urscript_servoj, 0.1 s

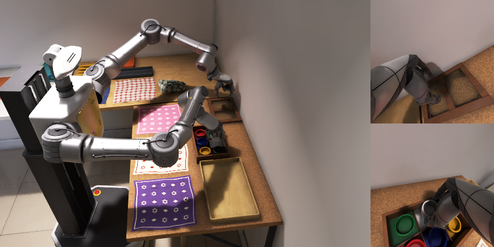R joints 85 17 -65 79 -136 96 -65, 671 112 854, 17 23 -96, 80 -60 0, 29, tips 13 17 134, 16 77 135, 7 48 68, -11 45 60. L joints 99 75 -107 83 -96 47 -130, 715 396 888, -1 0 -100, -97 -25 1, 36, tips 13 -15 134, 16 -86 135, 7 -47 80, -11 -44 71. Torso joints 573. Base. Camera 641 -988 1805, -8 78 -63, 100 8 -4
servoj([1.4921, 0.3050, -1.1382, 1.3716, -2.3764, 1.6825, -1.1422]) # right
rq_move(183) # right
set_thumb([0.013, 0.017, 0.134]) # right
set_index([0.016, 0.077, 0.135]) # right
set_middle([0.007, 0.048, 0.068]) # right
set_ring([-0.011, 0.045, 0.060]) # right
servoj([1.7254, 1.3127, -1.8649, 1.4490, -1.6774, 0.8194, -2.2770]) # left
rq_move(167) # left
set_thumb([0.013, -0.015, 0.134]) # left
set_index([0.016, -0.086, 0.135]) # left
set_middle([0.007, -0.047, 0.080]) # left
set_ring([-0.011, -0.044, 0.071]) # left
set_torso([0.573])
set_base([0.000, 0.000, 0.0000])

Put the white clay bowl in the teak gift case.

servoj([1.4883, 0.3041, -1.1414, 1.3705, -2.3793, 1.6785, -1.1405]) # right
rq_move(221) # right
set_thumb([0.014, 0.028, 0.133]) # right
set_index([0.017, 0.068, 0.134]) # right
set_ring([-0.011, 0.046, 0.060]) # right
rq_move(166) # left
set_index([0.017, -0.087, 0.135]) # left
set_ring([-0.011, -0.043, 0.071]) # left
